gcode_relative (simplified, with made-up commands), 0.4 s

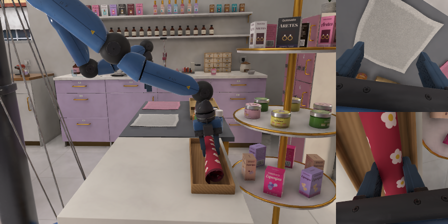R 662 -274 42, 15 -5 -99, 95 -27 16, 38. L 511 301 196, 0 0 -100, 0 100 0, 94. Base. Camera 348 -1055 407, 19 95 -25, 98 -20 -2

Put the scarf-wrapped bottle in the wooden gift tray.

T1 G91 G1 X-16.5 Y4.4 Z-14.0 A0.0 B0.0 C0.0 S53.4
